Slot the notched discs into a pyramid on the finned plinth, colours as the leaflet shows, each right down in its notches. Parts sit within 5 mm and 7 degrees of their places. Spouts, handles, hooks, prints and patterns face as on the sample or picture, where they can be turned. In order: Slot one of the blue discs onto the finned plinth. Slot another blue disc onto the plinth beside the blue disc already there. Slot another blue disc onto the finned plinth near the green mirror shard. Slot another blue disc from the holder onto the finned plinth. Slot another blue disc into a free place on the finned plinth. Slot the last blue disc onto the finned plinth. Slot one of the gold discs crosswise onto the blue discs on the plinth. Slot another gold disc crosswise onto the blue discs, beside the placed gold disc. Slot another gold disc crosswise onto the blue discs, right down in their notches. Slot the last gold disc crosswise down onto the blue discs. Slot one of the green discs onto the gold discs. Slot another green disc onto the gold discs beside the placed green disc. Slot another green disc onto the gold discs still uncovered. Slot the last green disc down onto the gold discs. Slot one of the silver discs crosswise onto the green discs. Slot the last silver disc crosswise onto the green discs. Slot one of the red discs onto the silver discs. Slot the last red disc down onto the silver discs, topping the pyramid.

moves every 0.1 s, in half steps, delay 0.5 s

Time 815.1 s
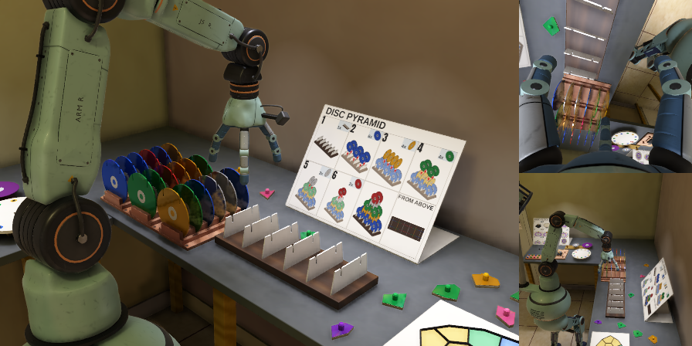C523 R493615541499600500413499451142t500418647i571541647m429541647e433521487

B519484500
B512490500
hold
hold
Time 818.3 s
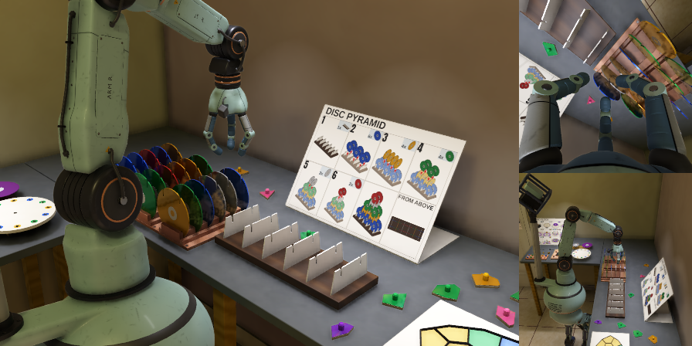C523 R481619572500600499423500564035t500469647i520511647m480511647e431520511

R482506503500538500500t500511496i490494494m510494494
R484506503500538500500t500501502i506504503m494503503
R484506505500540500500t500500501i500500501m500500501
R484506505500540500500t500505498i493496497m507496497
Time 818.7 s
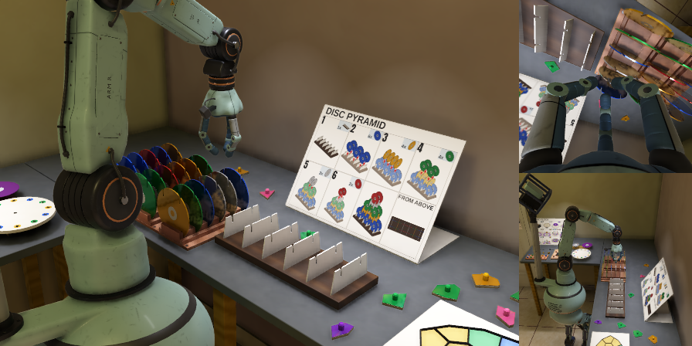C523 R478620572499600499445500584019t500478646i513508646m487508646e430520511

R484506503500538500500t500499501i504503502m496503502
R482506503500538500500
R482508503500538500500
R484508503500540500500
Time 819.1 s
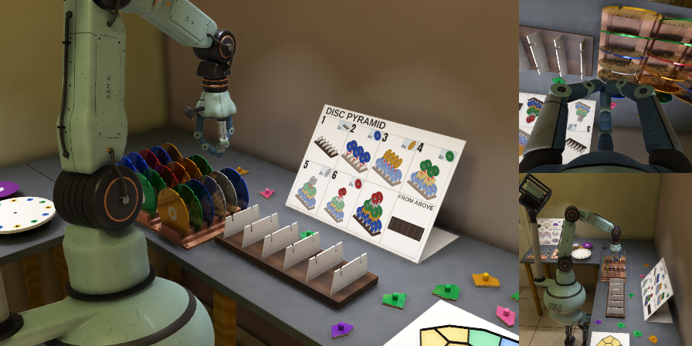C523 R474621573499600499472501596012t500483646i511506645m489506645e429520511

R484508503502538500500
R484508503502538500500
R484508503500538500500i501500500m499500500
R484510503500540500500
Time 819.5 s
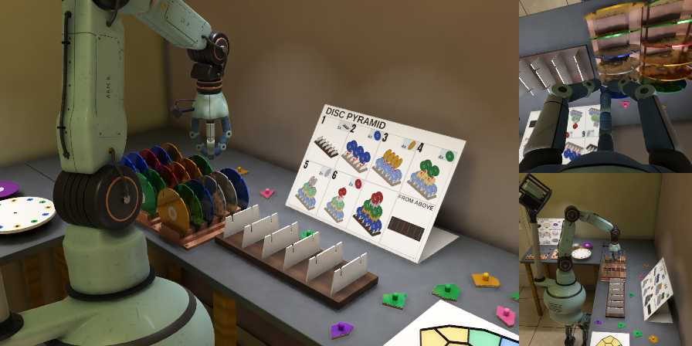C523 R470623574499600499501501600016t500483646i513508646m487508646e428520511

R484512505500538500500
R486512503500538500500
R488512503500540500500
R488512503500538500500
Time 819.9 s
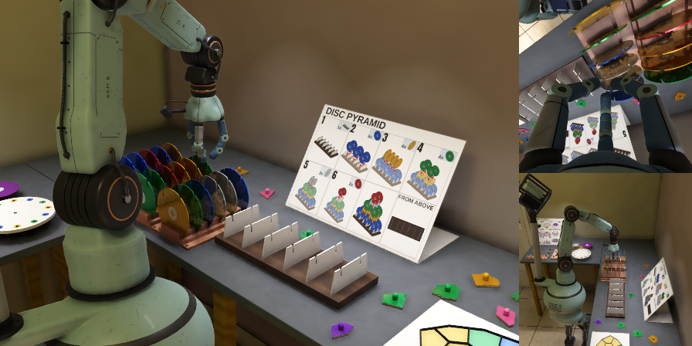C523 R467625575499600499530501595019t500482647i515509646m485509646e427520511

R488514503500536500500
R492520503500526502500
R494524500500514502500
R496518500
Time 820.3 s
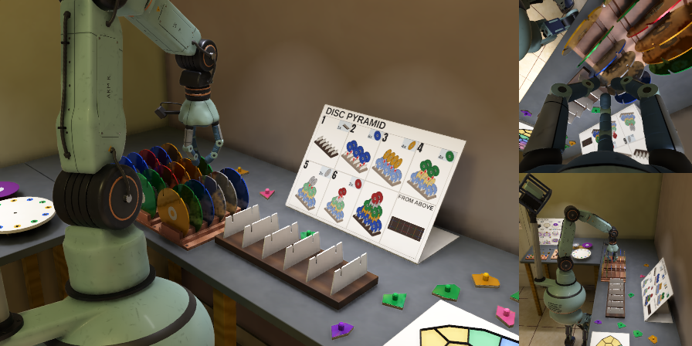C523 R464627576499600499557501582019t500482647i515509646m485509646e427520511

R498510500
hold
hold
hold
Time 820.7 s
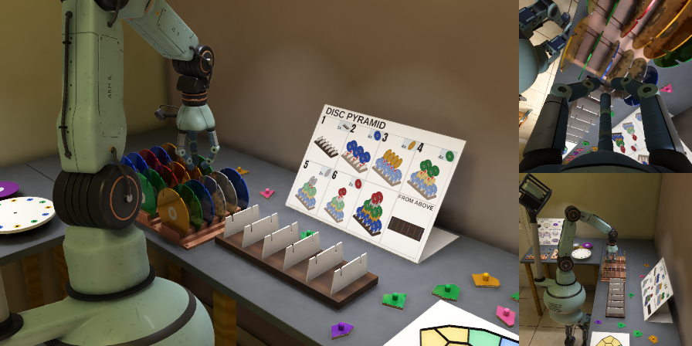C523 R462631576498600499572502569019t500482647i515509646m485509646e428521513

R502512500500502498500
R502526498498502496500t500505500i496498500m504498500
R500540498
R500548498t500505500i496498500m504498500
R502540500t500505500i496497500m504497500
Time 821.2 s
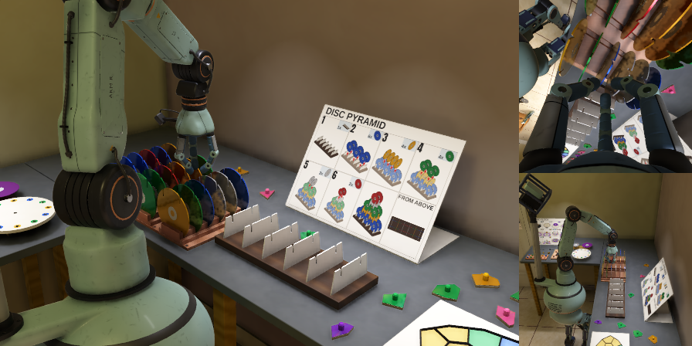C523 R462633576498600499572502569019t500482647i515509646m485509646e428521514

R500526500t500505500i496497500m504497500
R500514498t500505500i496497500m504497500
Rt500500499i500499500m505497500
R500502500t500500499i501500500m505497500
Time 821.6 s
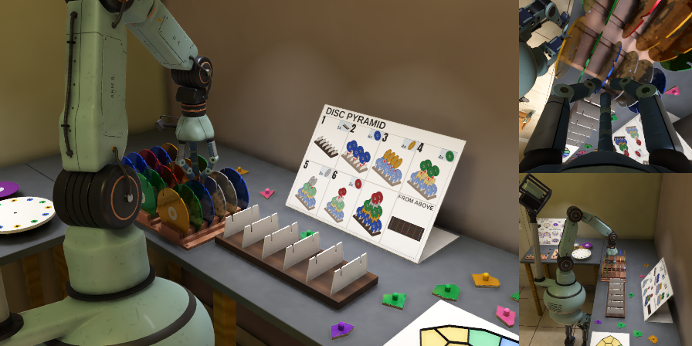C523 R462639576500600498573502568012t500486647i513507647m488507647e430522518

Rt500503499i498499499m502498499
Rt500512495i488493493m510493493
Rt500520490i478487486m518488485
Rt500524485i474484479m525484478
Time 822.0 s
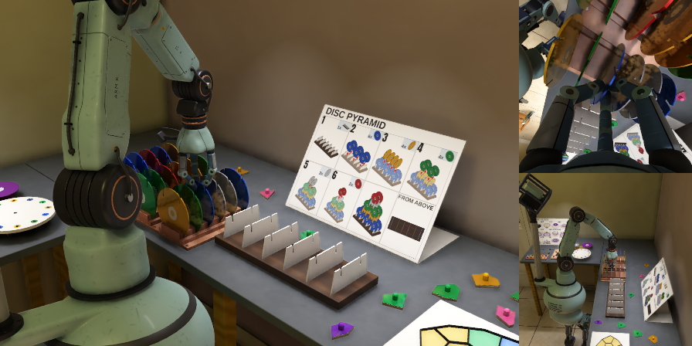C523 R462644575500600498573501568005t500490648i509506647m491506647e431523520

Ri476484480
R500498500m524483479
R500490500i476484480
R500480500
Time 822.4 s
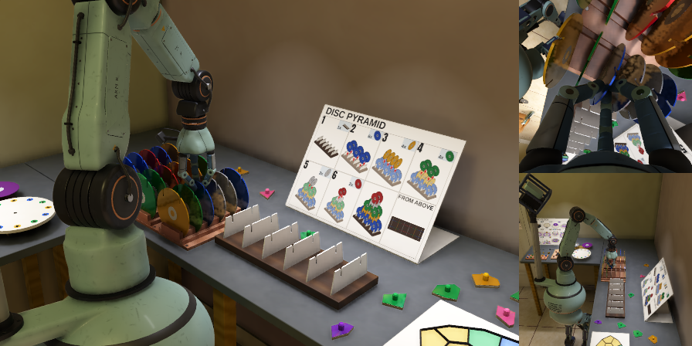C523 R462644575500600498573501568001t500491647i507505646m494505647e431523521

R500466500
R500454500
R502446498
R508444495
R523448484
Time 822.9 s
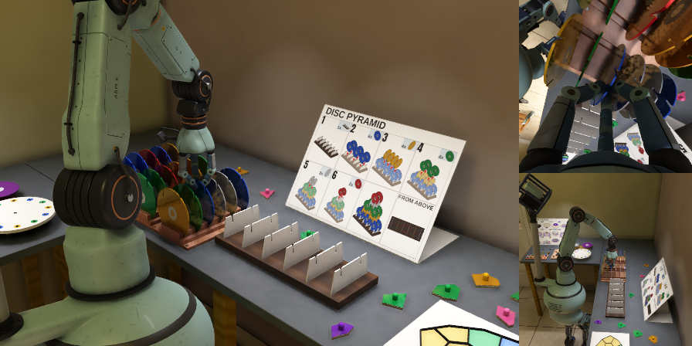C523 R462643575500600498573501568000t500492646i505505645m495504646e430523519

R540454473
R559460457
R574466446
R583472439
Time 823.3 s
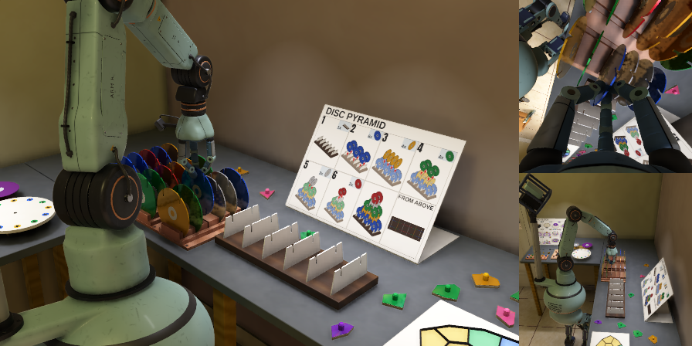C523 R462633575500600498573501568000t500492646i505505645m495504646e428520513

R587478439
R589482438m523482479
R589486438
R589490436498500500500
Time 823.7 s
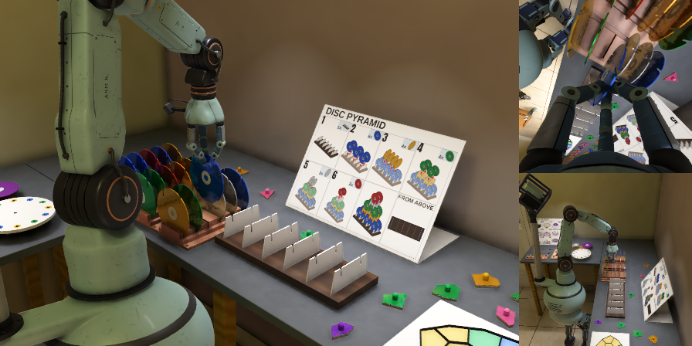C523 R472623568500600498573501568000t500492646i505505645m495504646e427519507

R589492436
R589494436
R589496436
R591500436
